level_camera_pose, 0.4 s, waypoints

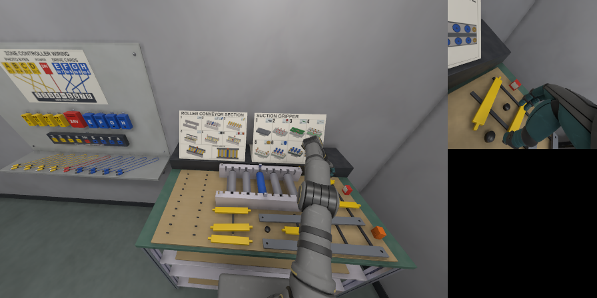R 490 558 526, 0 100 -3, 100 0 -9, 52, tips 13 7 104, 18 71 105, 3 71 105. Base. Camera 715, 0 60 80, 100 0 0
R622639382500600497600500491052t500500500i500500500m500500500 B500500500

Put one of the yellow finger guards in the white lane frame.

R623640382500600497600500491052 B502389498
